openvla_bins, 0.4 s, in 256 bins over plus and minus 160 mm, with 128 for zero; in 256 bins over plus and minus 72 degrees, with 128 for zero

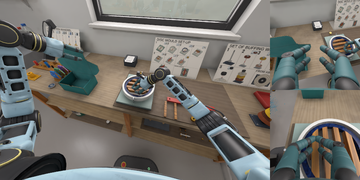R 0 -9 624, -66 35 67, 25 -73 63, 0, tips 19 -4 128, 19 7 127, -19 15 130, -19 -14 131. L -290 -178 449, 35 -10 93, 89 35 -30, 24, tips 19 20 131, 19 -20 131, -19 -20 131, -19 20 131. Base. Camera 557, 0 -65 -76

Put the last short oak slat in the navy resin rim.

127 133 131 128 128 128 0 128 116 135 128 145 139 128 144 139 128 112 139 128 128 128 128 128 128 54 128 128 128 128 128 128 128 128 128 128 128 128 128 128 128
